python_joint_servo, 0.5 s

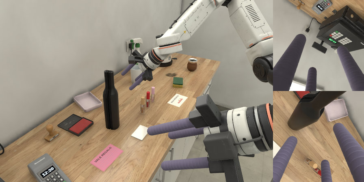R joints 168 43 7 121 63 62 -17, 611 -433 250, 53 -38 -75, 65 -39 65, 72. L joints 158 39 34 113 -44 -22 54, 663 91 393, 63 -54 -56, 16 79 -59, 63. Torso joints 795. Camera 787 349 680, -21 -83 -52, -97 25 0
right.servo_j([2.935, 0.752, 0.123, 2.120, 1.105, 1.081, -0.304])
right.gripper.move(0.072)
left.servo_j([2.762, 0.683, 0.593, 1.969, -0.762, -0.381, 0.947])
left.gripper.move(0.063)
torso.move(0.795)

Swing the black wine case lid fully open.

right.servo_j([2.929, 0.712, 0.173, 2.109, 0.869, 1.043, -0.121])
right.gripper.move(0.067)
